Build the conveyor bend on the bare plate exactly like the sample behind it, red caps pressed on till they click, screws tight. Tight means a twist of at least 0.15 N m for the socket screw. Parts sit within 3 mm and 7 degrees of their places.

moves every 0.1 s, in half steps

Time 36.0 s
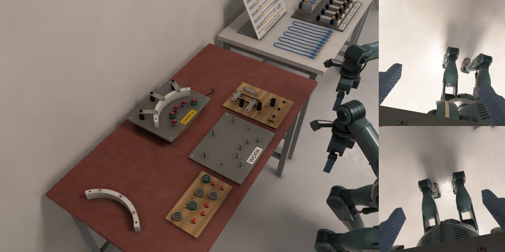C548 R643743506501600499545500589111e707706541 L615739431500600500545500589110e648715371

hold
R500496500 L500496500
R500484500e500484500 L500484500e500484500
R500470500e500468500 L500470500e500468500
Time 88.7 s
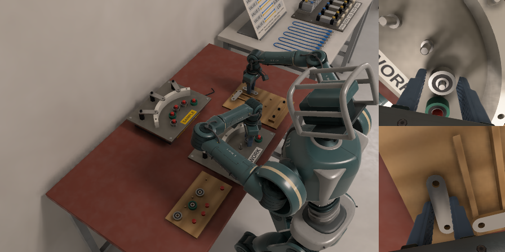C548 R573811597501600499438500421024e632735557 L559807507501600500488500599044e508737454

R485452476 L486456474500500500497
R470452445 L469462443
R457464422500498500500 L457474420500500500496
R454478412500496500500e486470491 L452488412
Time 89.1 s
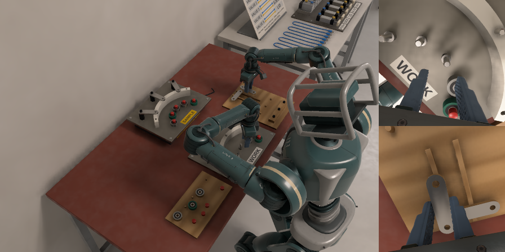C548 R567802586501600500439500421024e633729556 L554799497501600501488499599039e501732444

R453486410e476474490 L453496410
R452488412500498500500e470476488 L453500410
R451488409 L451500409498500499496
R453488410498498499500 L451500409
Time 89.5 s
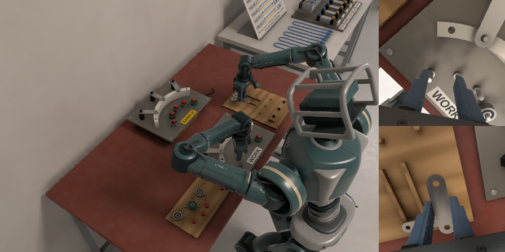C548 R556799567501600500440501420024e627723553 L543798477501600501488499599035e491732424

R450486411498496499500 L451498407497500501497e473496387
R450486411 L451498407
R451486409499498502500 L453502410
R453488410499496502500 L453508414
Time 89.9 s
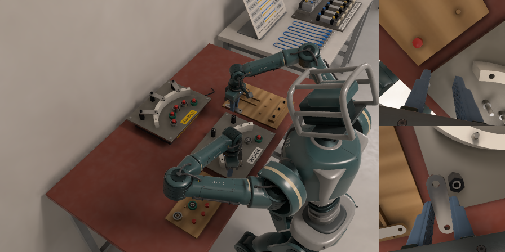C548 R545796547501600500442500419024e617720549 L533798457501600501488499599032e487733398

R451488414 L462518432
R450488411500498500500 L477530456
R452490412500498500500 L492530480500500500497
R453492414500498500500 L498516495500500500497
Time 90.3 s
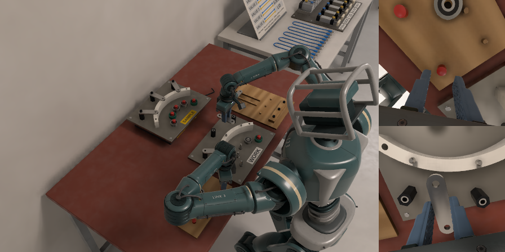C548 R534794527501600500444501417024e605718542 L527803446501600501488499599032e488738383

R461498428500498500500e453494463
R472508450e467502474
R484512473e480504485
R495508490
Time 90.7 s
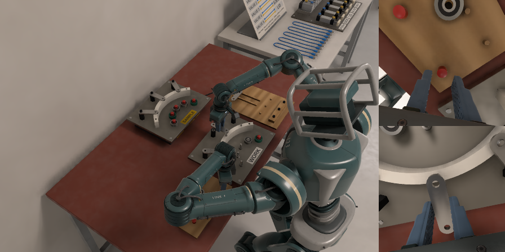C548 R528795516501600500444501417024e596718536 L527804446501600501488500599029e488738383

R501500498499498502500
hold
hold
hold
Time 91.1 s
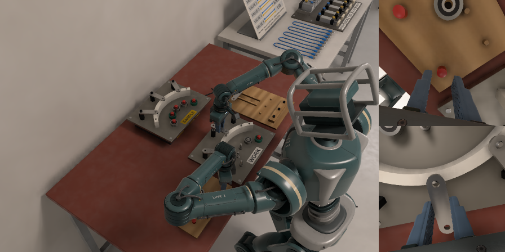C548 R528795515500600500445500416024e597718536 L527804446501600501488499599029e488738383

R500510500 L500512500
R500520500 L500526500
R500520500 L500530500
R499514502 L500526500
